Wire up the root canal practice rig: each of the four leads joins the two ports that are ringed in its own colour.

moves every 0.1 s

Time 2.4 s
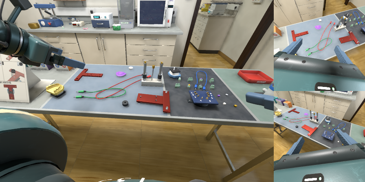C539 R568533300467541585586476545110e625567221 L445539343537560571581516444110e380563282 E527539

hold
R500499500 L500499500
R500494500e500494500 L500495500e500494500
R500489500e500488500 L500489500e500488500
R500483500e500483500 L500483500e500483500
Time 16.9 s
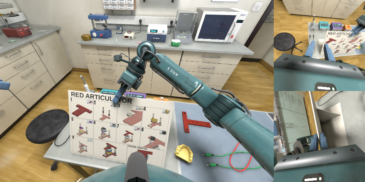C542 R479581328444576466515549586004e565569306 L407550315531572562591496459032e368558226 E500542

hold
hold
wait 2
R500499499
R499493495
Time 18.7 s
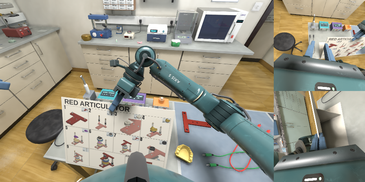C542 R477581318445576466515549586003e566573304 L407550315531572562591496459032e368558226 E500542

hold
R500500500
hold
hold
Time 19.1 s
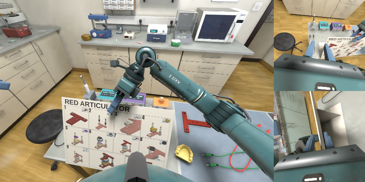C542 R477581318444575466515550586032e566574304 L407550315531572562591496459032e368558226 E500542

hold
R501499501
R505492504
R511483508501501499500 L499502500
R516471515501503499500 L496506499
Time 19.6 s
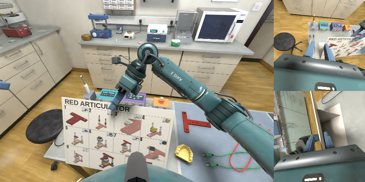C542 R480578320444576467515549586032e567572304 L406550315531572562591496459032e368558225 E500542

R518461520501506499500 L493512499499499500500
R512456524502511497500 L486521498499497500500
R505455527503516496500 L480531497499496500500
R494461527504521495500 L475540498498495500500
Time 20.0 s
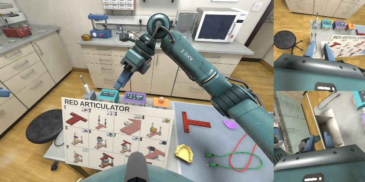C542 R485563328443578475526547584032e569559309 L402556314530572563592495461032e370564221 E500542

R487471526504525493500 L475545502497493499500
R488493526504528492500 L484544513495487499500
R493512528504529492500 L495542525493481498500e493486505
R500529528503529492500 L508536535491477497500e483467522
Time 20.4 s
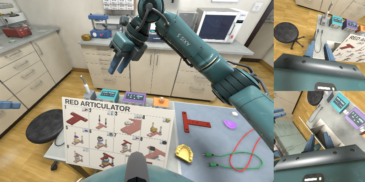C542 R481555340448585504564537567032e566550311 L394577319520576562597491480032e372566218 E500542

R504538525501527492500e499511498 L515530540491476496500e480454540
R507543522500524493500 L518524541492476496500e482440552
R508544519500521494500 L520521540493477495500
R509544518500520494500 L520517539494477495500e502421568
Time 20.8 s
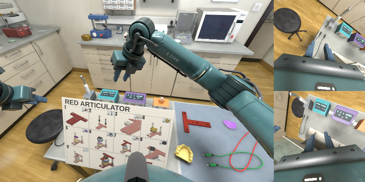C542 R483573350461590520587528540032e566555310 L401589336505583556598484515032e365542238 E500542

R509543517499518495500 L520515538495478494500e516432570
R508538513499515496500 L521513533496482494500e520454559
R506530510499511497500 L516509526497486495500
R504517505500507498500 L511504516499492497500
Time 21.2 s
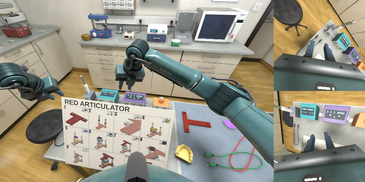C542 R486588356472592526595523519032e565561309 L409594349498587550589479541032e372521262 E500542

R501507502
R500500500 L501499501
hold
L500500500500500500500
